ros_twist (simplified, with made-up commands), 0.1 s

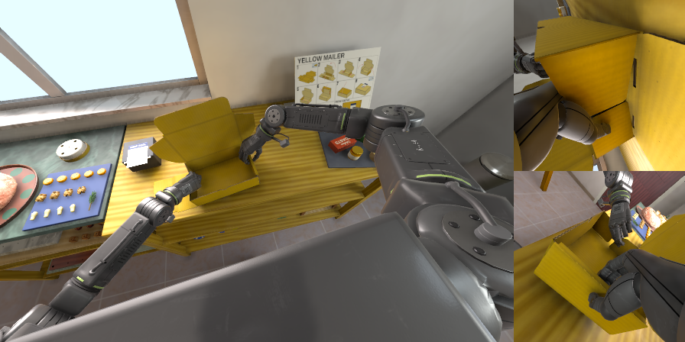R 495 -115 88, 0 1 -100, -7 100 1, 13, tips 14 33 101, 18 57 105, 3 58 105, -11 59 103, -23 61 92. L 511 122 47, 87 0 -49, -1 100 -2, 0, tips 12 -32 104, 20 -44 106, 6 -41 103, -9 -36 47, -18 -35 42. Base. Head -17 58. Camera 118 -20 631, 51 -15 -85, -29 -96 0

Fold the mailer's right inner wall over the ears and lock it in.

right_twist: {linear: {x: 0.000, y: 0.000, z: 0.000}, angular: {x: 0.00, y: 0.00, z: 0.00}}
right_gripper: {position: 0.009}
right_thumb: {thumb_x: 0.000, thumb_y: 0.000, thumb_z: 0.000}
right_index: {index_x: 0.000, index_y: 0.000, index_z: 0.000}
right_middle: {middle_x: 0.000, middle_y: 0.000, middle_z: 0.000}
right_ring: {ring_x: 0.000, ring_y: 0.000, ring_z: 0.000}
right_little: {little_x: 0.000, little_y: 0.000, little_z: 0.000}
left_twist: {linear: {x: 0.000, y: 0.000, z: 0.000}, angular: {x: 0.00, y: 0.00, z: 0.00}}
left_gripper: {position: 0.000}
left_thumb: {thumb_x: 0.000, thumb_y: 0.000, thumb_z: 0.000}
left_index: {index_x: 0.000, index_y: 0.000, index_z: 0.000}
left_middle: {middle_x: 0.000, middle_y: 0.000, middle_z: 0.000}
left_ring: {ring_x: 0.000, ring_y: 0.000, ring_z: 0.000}
left_little: {little_x: 0.000, little_y: 0.000, little_z: 0.000}
cmd_vel: {linear: {x: 0.000, y: 0.000}, angular: {z: 0.00}}
head: {pan: 0.00, tilt: 0.00}
